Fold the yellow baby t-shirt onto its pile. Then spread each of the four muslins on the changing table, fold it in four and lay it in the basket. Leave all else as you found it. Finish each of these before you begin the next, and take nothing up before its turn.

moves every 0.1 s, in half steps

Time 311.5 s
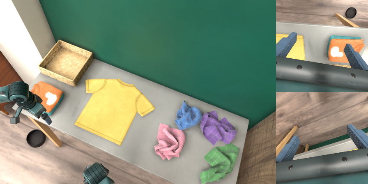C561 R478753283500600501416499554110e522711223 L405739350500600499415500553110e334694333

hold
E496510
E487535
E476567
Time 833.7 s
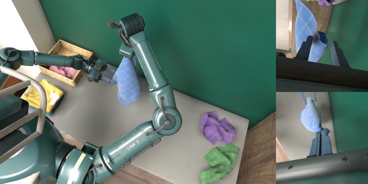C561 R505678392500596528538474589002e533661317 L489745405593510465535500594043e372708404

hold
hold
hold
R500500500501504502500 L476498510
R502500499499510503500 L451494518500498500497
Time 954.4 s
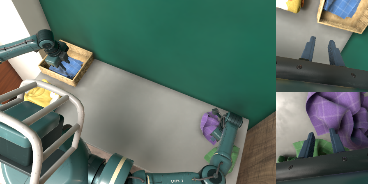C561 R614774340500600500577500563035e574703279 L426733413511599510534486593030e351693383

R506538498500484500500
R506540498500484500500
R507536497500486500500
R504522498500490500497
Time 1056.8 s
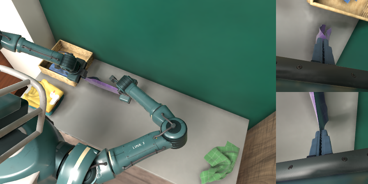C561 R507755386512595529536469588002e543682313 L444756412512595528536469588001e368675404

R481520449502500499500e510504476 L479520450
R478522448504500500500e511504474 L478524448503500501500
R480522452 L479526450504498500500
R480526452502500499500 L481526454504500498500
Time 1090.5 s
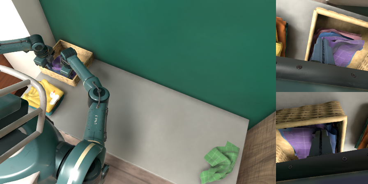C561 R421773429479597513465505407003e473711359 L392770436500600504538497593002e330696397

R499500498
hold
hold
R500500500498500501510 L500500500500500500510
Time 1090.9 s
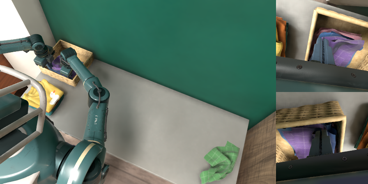C561 R420773428479597513465505407003e473711359 L392770437500600504538497593002e331696397

R500502500500500500506 L501502502500500500506
R500502500500498500504 L501502502500500500504
hold
R500500500500500500503
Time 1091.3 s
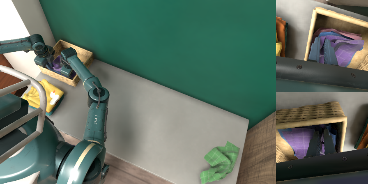C561 R421773428479597512466504406011e473711359 L392771437500600504538497593010e331696397

hold
R499500498
L500502500500500500503
hold
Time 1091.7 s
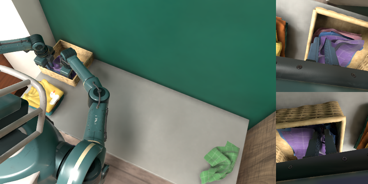C561 R420773428479597513465505406014e473712359 L392771437500600504538497593013e331696397

hold
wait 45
R499500498
R497500493499500503500 L500498500
R495500489 L499498498498500501500
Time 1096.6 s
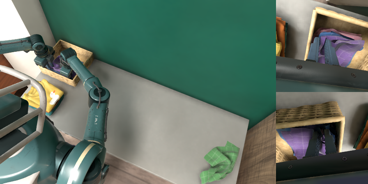C561 R420773427479597512465504406014e474712359 L392771437500600504538497593013e331696397

R495498489499500503500 L499496498
R497494493499500503500 L499494498498500501500
R498490496 L499490498
R500482500 L500484500
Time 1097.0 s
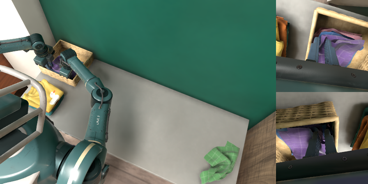C561 R419772426477597512465503406014e476712359 L392769436499600502538498593013e331695397

R500474500500500500503 L500476500500500500503e497486499
R501466502 L500470500500500500503e496480500
R501460502499500498500 L500464500
R500456500501500497497 L500458500502500499500
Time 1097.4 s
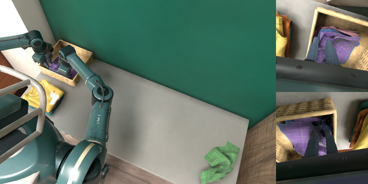C561 R420765426478597511465503406017e477708359 L392763436499600502537498593016e330692397

R498448501501500497500 L501452502
R502462499501500497500 L500466500
R500482500 L501484502
L500498500
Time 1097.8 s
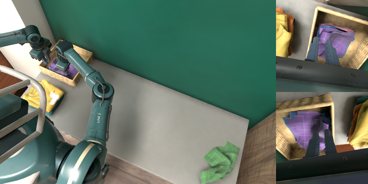C561 R420757426479597513465505406014e478704360 L392756437500600503538497593016e329690396

hold
R500500500500500500503
hold
hold
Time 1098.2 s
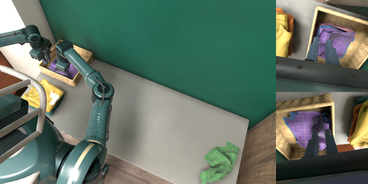C561 R420757426479597513465505406017e478704360 L392756437500600503538497593016e329690396

hold
R504498498500498500503 L500498500502498499503
R524482490502490495500 L501492502501496497500
R545464479503480492503 L503486503501496497500
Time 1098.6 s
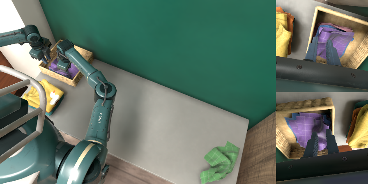C561 R423754424481597513471507405023e480703360 L392755437501600504536496593019e329690396

R556458474504474490500 L505486502501494497500
R556462472502474490500 L505488502500494496504
R552468474502474490500 L505490502498494496500
R552474474502472490503 L506492504498494496503
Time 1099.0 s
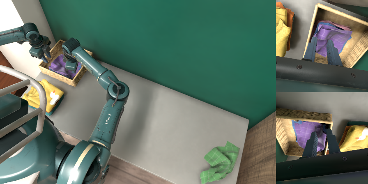C561 R435746419485598512491511401026e493699358 L393753437503600504531496595026e329689396

R551482472501472493500 L510496504500494496500
R548488475500472494500 L510500504501494497500
R546490476501472493500 L510502504499494498500
R544492475501472493503 L510502504499494498505
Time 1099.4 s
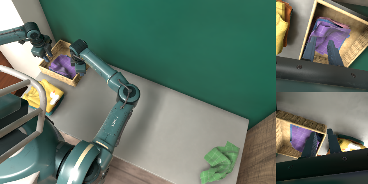C561 R445743413488599511512513402029e503697354 L395752438505600504527495596031e330689396

R544494475500472494500 L513502505501496497500
R544494475500470494500 L516502506500494496500
R542494476500470494500 L518502506498494496500
R542494476500470494500 L519504505499494498505
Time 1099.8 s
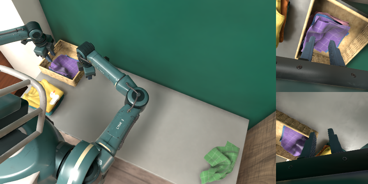C561 R455742407491599509535512407029e511696350 L399753440507600504523495597036e332690397

R542494476500472496500 L522504506499494498500
R544494475500472496503 L522504506498494496500
R546496474500470494500 L523504508498494496500
R547496473500470494500 L525504509498492496505
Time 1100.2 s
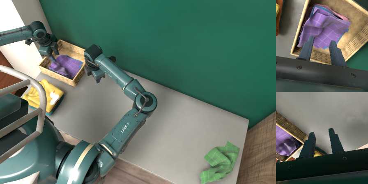C561 R464741402493599508555510417032e519695345 L404754441509600503518495598041e336691399

R549496473498470494500 L527506508498492496500
R553496471498470494500 L529508507498492496504
R557496470500470494500 L534510508498490496500e528500510
R560496468500470494503 L541514509498490494503e533504512
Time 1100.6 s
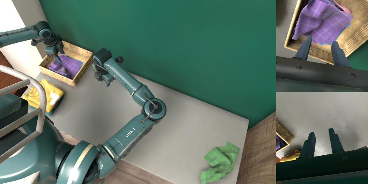C561 R476740396496600506573507432032e527694338 L411756443512599503511496599048e341691401

R564496466498470494500 L550520509498490494500e540508513
R568496465497470493505 L557526511495488493504
R571496463497470493500 L561528511495486493500
R567498463497472493500 L561528511495486493500
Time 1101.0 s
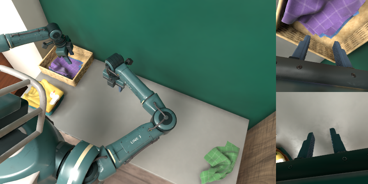C561 R491739388500600504587502450037e536693328 L423761445516599500501499600052e351694404

R543498478498482496500 L540518507
R514500492499494498500 L514508503499498498500
hold
R498500501
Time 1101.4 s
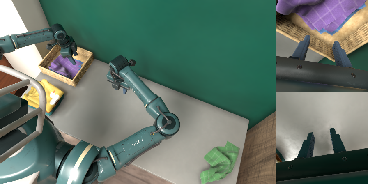C561 R494739386501600504589501455037e538693324 L426763446517598500499500600052e356696405

L497502499
L497518499502500499500
L497538499502498499500
L497546499503498501500
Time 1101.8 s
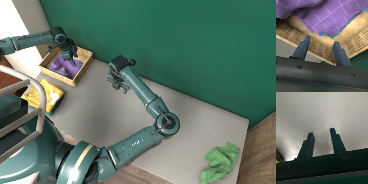C561 R495739386501600503589501455037e538693324 L426769446518598501498499600052e356698405

L498542501504498500500
L497536499
L496532500502500499500
L498528501502500499500
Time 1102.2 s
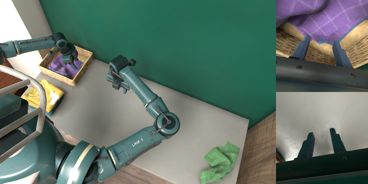C561 R495739386501600503589501455037e538693324 L425776446518598503498497600052e356702404

L500522500
L500520500e504502500
L500516500
L500514500
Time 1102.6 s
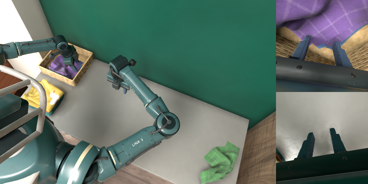C561 R495739386501600503589501455037e538693324 L425780446518598503498497600052e357703404

L500512500
L500510500
L500508500
L500508500
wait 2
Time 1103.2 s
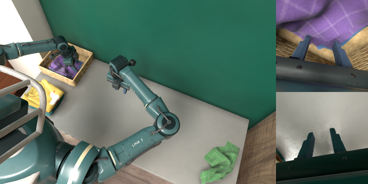C561 R495739386501600504589501455037e538693324 L425781446518598503498497600052e357704404

L499506503501498502497
L500506504501496502492
hold
L500504504502496499497
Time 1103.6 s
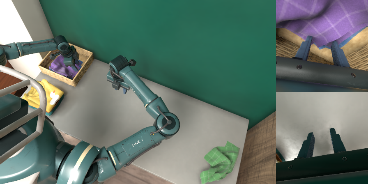C561 R495739386501600504589501455037e538693324 L425781446517598504496497600042e358704404

L500504506502494499500
L500504506500494500496
L502504506500496500500
L502504504502494499496
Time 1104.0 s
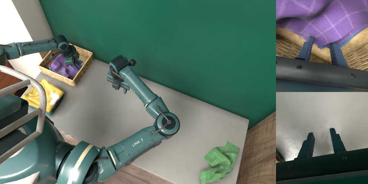C561 R495739386501600504589501455037e538693324 L426781447517598504492497600035e358704404

L500504504502494499500
L500504504500494500496
L500504506501492502500
L500504506501490502495
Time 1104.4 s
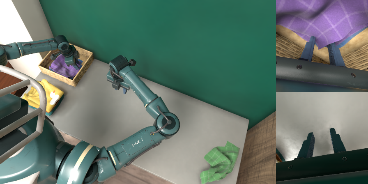C561 R495739386501600504589501455037e538693324 L426781448517598506486497599027e358704404

L500502506500490500500
L500504504500488500495
L502504504500486500500
L502502504500484500497
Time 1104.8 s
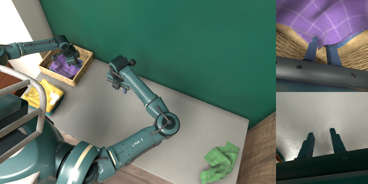C561 R495739386501600504589501455037e538693324 L426781449516598507477497597019e359705404

L502502504500486500500
L502502504500490500500
hold
hold
hold
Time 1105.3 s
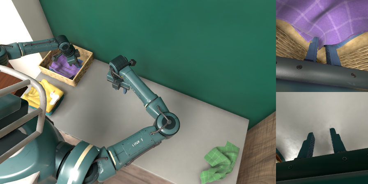C561 R495739386501600504589501455037e538693324 L426781449516598508471497596019e360705404

L498494501500500500503
L498486501500500500506
L500482504502502499500
L500482506501504497507
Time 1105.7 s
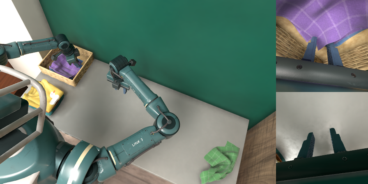C561 R495739386501600503589501455037e538693324 L426779450516598508472497596025e359703404

L499484507498506496500
L498486505498510496508
L500486500500512496500
L501486497502514495508
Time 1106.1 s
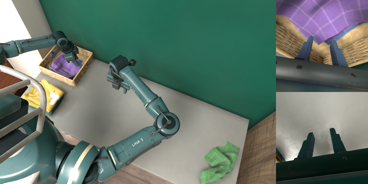C561 R495739386501600503589501455037e538693324 L426776451520598506478498598040e357703404

L501488491501516493500
L499490487501518493511e482492499
L499490483501522493500
L501490482503522492500
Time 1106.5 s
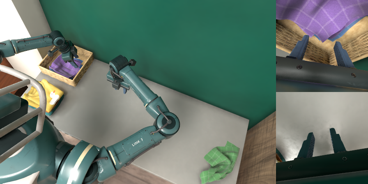C561 R495739386501600504589501455037e538693324 L426773448525597505492497600059e353702404

L501494487502514495500
hold
hold
hold
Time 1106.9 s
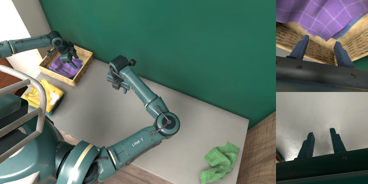C561 R495739386501600503589501455037e538693324 L426772447528596504498496600059e351702403

L499514503501490497496
L498526505503480497494
L497528503503480497500
L499522503502486495500
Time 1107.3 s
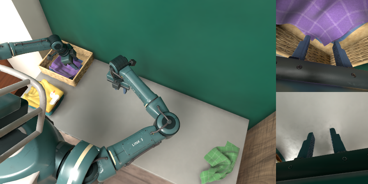C561 R495739386501600503589501455037e538693324 L426777447529595509486495599053e350704403

L498518501501492497500
L498514501
L500512500
L500510500
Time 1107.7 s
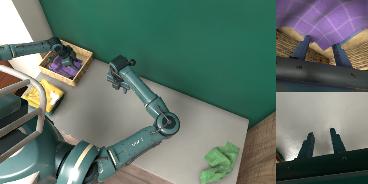C561 R495739386501600503589501454037e538693324 L426780447530595510484495599053e350705403

L500508500
hold
L500502500
hold
L500502500
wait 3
L503490501
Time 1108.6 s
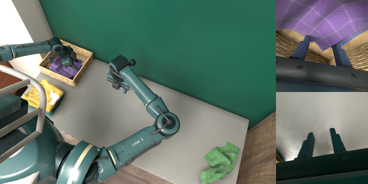C561 R495739386501600504589501455037e538693324 L426781447530595510484495599053e350706403

L504480500
L510482502
L512490503497498499500
L512498503
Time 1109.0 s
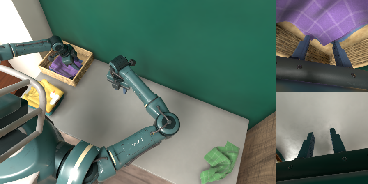C561 R495739386501600503589501455037e538693324 L428777448530595509484496599053e351705403

L510500502
L507502501
L503504501
L500508500
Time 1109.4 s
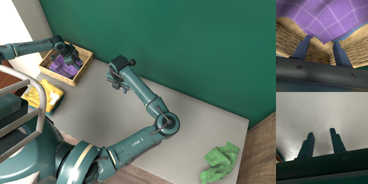C561 R495739386501600503589501455037e538693324 L429778448530595509483496599053e353705403

L500512500
L502516499
L500516500
L500512500
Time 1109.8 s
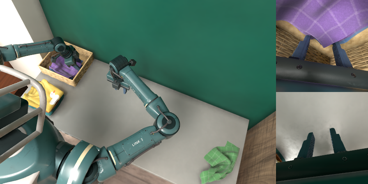C561 R495739386501600503589501455037e538693324 L429781448530595509483496599053e354707403

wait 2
L498500501
hold
L500502500
L500506500
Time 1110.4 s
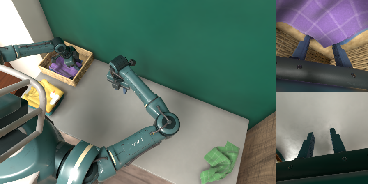C561 R495739386501600503589501455037e538693324 L429782448530595509483496599053e354707403

hold
hold
L501504502498496501497
L502504504498492501494e508494503
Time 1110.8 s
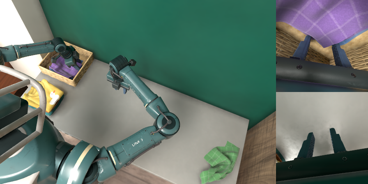C561 R495739386501600504589501455037e538693324 L429782448530595509481496598047e354707403

L502504506501490502500
L502504504501490502497
L502504504500490500500
L502504504500490500497
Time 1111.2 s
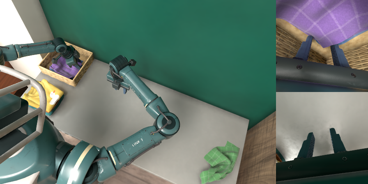C561 R495739386501600504589501455037e538693324 L429782450529595512474496596041e355706403

L502504504500490500500
L502504504500488500497
L502504504501488502500
L503504503501488502500
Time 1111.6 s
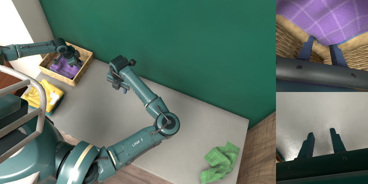C561 R495739386501600504589501455037e538693324 L430782450527595515466495594038e355706404

L502504504498486501500
L502504506498486501497
L502504506501484502500
L502504506501482502497
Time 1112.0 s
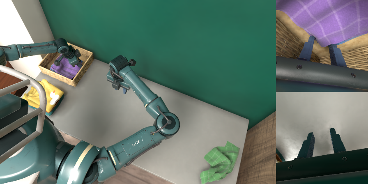C561 R495739386501600504589501455037e538693324 L430782452524595518455494589032e357706404

L502504506500480500500
L502504504500480500500
L502504504500482500500
L501504502500488500500
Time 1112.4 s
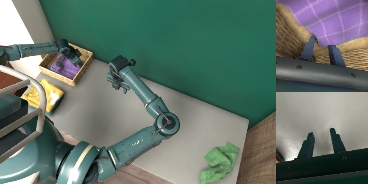C561 R495739386501600504589501455037e538693324 L430782453522595521444494582032e358705404

L501504502498494501500
hold
hold
hold
L497492499
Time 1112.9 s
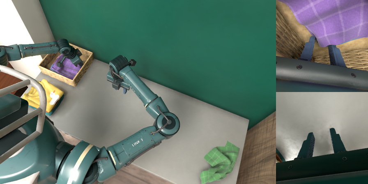C561 R495739386501600504589501455037e538693324 L430782453521595521443495582032e359706404

L498484501
L502478506
L506478508
L506478508e508484503
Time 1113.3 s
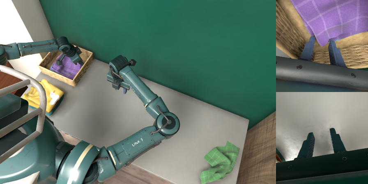C561 R495739386501600503589501455037e538693324 L431778454521595521442495582032e359704404

L506478508
L502472504501504502500
L497464499500510504500
L493458494500514506500
